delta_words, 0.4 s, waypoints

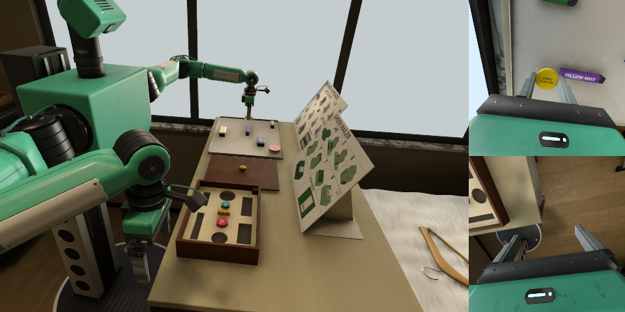R -134 435 388, 0 100 0, -10 0 -100, 110. L 107 585 1499, 0 100 -1, -8 0 -100, 43. Base. Camera 1469, 2 49 87, 100 -4 0

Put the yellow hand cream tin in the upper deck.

R right 0 L left 21 up 21 near 145 tipaway 0 close 6
